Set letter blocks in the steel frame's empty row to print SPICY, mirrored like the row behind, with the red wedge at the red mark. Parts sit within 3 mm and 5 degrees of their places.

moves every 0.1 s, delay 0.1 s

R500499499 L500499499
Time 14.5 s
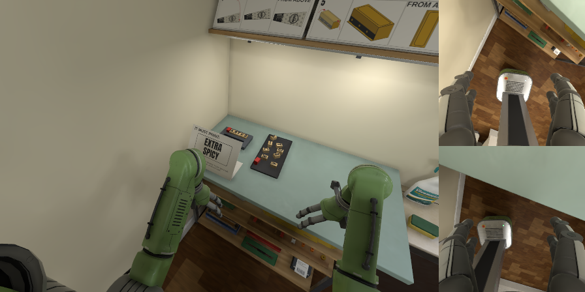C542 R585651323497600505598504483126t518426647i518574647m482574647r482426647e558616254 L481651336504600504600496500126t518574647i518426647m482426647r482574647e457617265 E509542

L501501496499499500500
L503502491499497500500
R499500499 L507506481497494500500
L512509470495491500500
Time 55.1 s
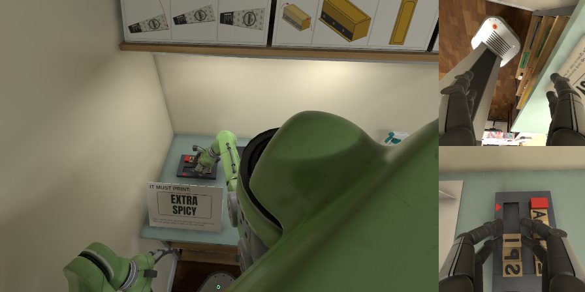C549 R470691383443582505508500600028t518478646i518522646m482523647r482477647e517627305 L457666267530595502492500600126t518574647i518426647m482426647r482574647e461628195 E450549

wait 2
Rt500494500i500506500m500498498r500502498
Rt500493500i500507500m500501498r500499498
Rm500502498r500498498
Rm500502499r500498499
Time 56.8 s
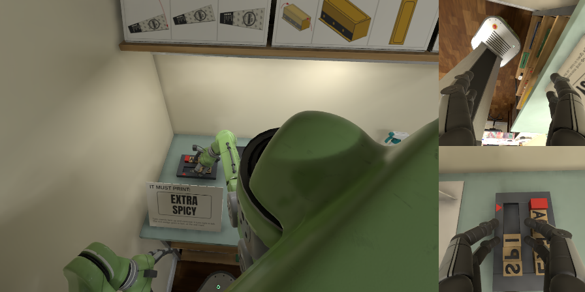C549 R470689383443582505508499600042t518471646i518529646m482530647r482470647e517627305 L457666267530595502492500600126t518574647i518426647m482426647r482574647e461628195 E450549

R517484500500509498500m500499499
R529486500499517497500
R540489500499524496500m500499500
R550495501498529494500
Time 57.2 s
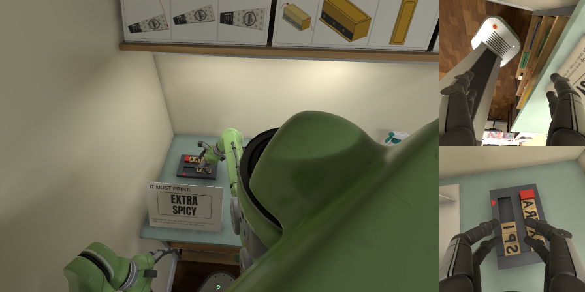C549 R479684384448584514526500597042t518471646i518529646m482530646r482470647e519626300 L457666267530595502492500600126t518574647i518426647m482426647r482574647e461628195 E450549

R555498502497531494500
R557499503497532494500
R556500503496532494500
R554502503495531495500
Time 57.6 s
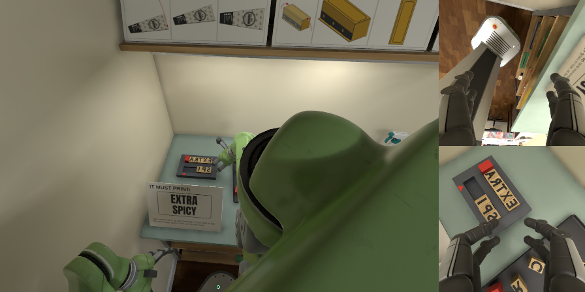C549 R503683386465589531565500576042t518471646i518529646m482530647r482470647e521625291 L457666267530595502492500600126t518574647i518426647m482426647r482574647e461628195 E450549

R546503503496527496500
R535506502497520497500
R523507501498513498500
R511507500
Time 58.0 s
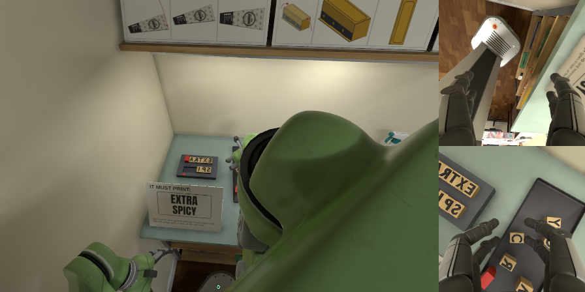C549 R520685387480592535587500549042t518471646i518529646m482530647r482470647e523624289 L457666267530595502492500600126t518574647i518426647m482426647r482574647e461628195 E450549

R504505499500502499500
hold
R500500499
hold
hold
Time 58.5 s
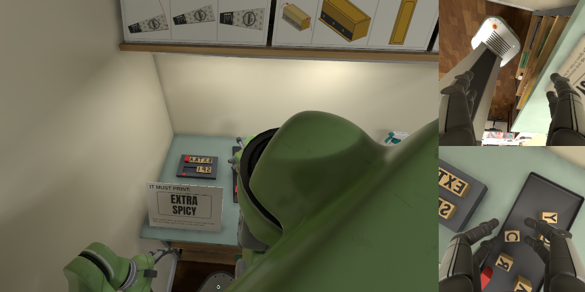C549 R522687388482592535589499546042t518471646i518529646m482530647r482470647e523625289 L457666267530595502492500600126t518574647i518426647m482426647r482574647e461628195 E450549

hold
R499505500
R499510500
R500513500
R500513500
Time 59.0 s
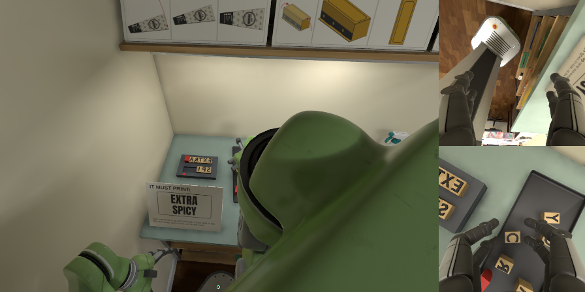C549 R522689388482592535589500546042t518471646i518529646m482530647r482470647e523625290 L457666267530595502492500600126t518574647i518426647m482426647r482574647e461628195 E450549

R500512500499500500500
R500510499
R500505499
R500502499
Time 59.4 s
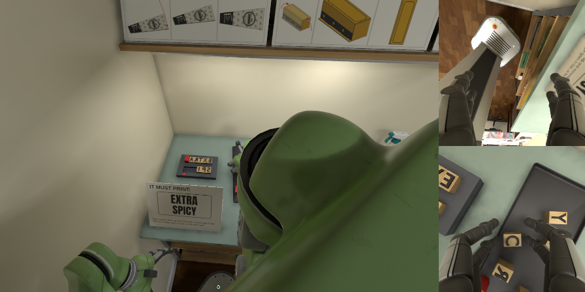C549 R522695388482592534589500546042t518471646i518529646m482530647r482470647e523627291 L457666267530595502492500600126t518574647i518426647m482426647r482574647e461628195 E450549

hold
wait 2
Rt500505500i500495500m500495500r500506500
hold
Rt500505500m500495500r500506500
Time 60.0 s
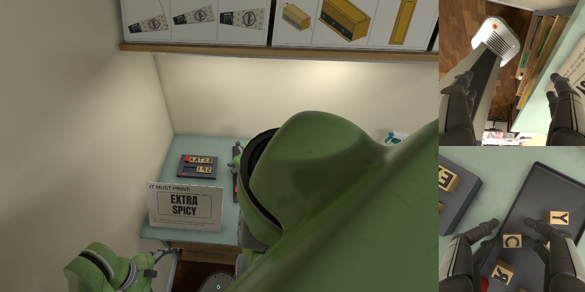C549 R522695388482592534589500546037t518473646i518527646m482527647r482473647e523627291 L457666267530595502492500600126t518574647i518426647m482426647r482574647e461628195 E450549

Ri500497500m500496499r500505499
Rt500510497i500486496m500485495r500515495
Rt500516494i500476491m500476491r500524490
R500498499i500480492r500523491
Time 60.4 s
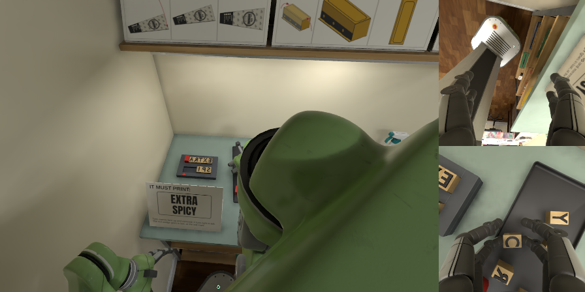C549 R522695388482592534589500546026t518479646i518521646m482523646r482477646e523627291 L457666267530595502492500600126t518574647i518426647m482426647r482574647e461628195 E450549

R500494499t500492503i500510504m500499501r500500501
R500488499
R500481499r500500501
R499476499501497500500
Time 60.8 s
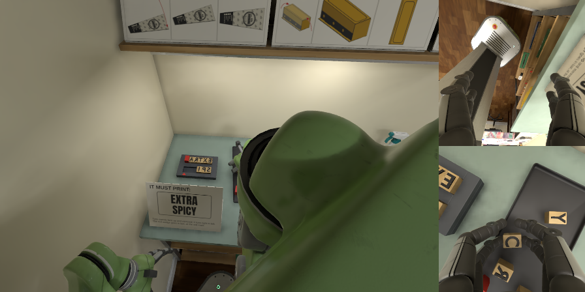C549 R522693388482592534589500546019t518481645i518516645m482524647r482476647e523626291 L457666267530595502492500600126t518574647i518426647m482426647r482574647e461628195 E450549

R497475499500493500500
R493479498500488500500m500497500r500503499
R489486499500481500500
R486493498499474501500m500497499e502500514
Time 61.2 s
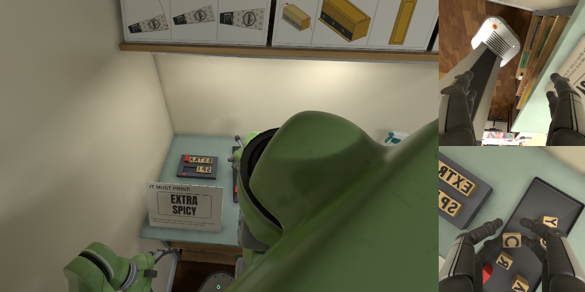C549 R520683388478592532582499557028t518478646i518522647m482524647r482476647e523623292 L457666267530595502492500600126t518574647i518426647m482426647r482574647e461628195 E450549

R484497498499470501500r500503499
R484498497499468501500m500496499
R483499497499467501500r500504499
R483499497499467501500m500496499
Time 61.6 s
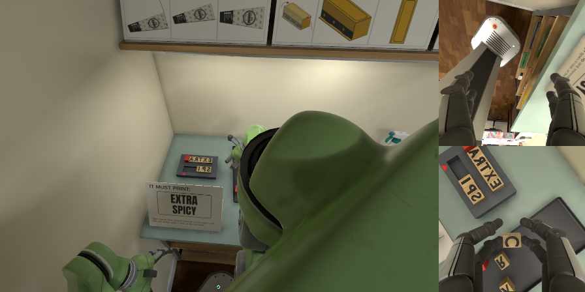C549 R514681387467592521555501583028t518478646i518522647m482523647r482476647e524622297 L457666267530595502492500600126t518574647i518426647m482426647r482574647e461628195 E450549

R483499497499467500500
R484499496499468500500r500505499
R484499496499468500500
R484499496499468500500m500495498r500505498
